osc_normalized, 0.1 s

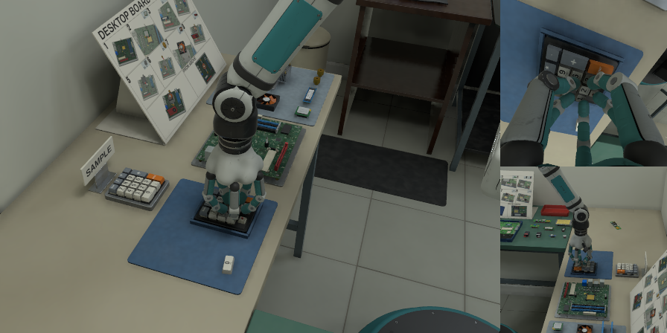R 565 223 45, 0 0 -100, -92 40 0, 28, tips 0 -22 146, 21 -7 147, 13 18 147, -13 18 147, -21 -7 146. Camera 206 845 749, 36 -68 -64, -87 -49 3

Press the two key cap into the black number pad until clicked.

[-0.019, -0.023, 0.025, -0.061, 0.050, 0.000, 0.50, 0.000, -0.019, 0.000, 0.020, -0.006, 0.000, 0.013, 0.019, 0.000, -0.013, 0.019, 0.000, -0.019, -0.006, 0.000]
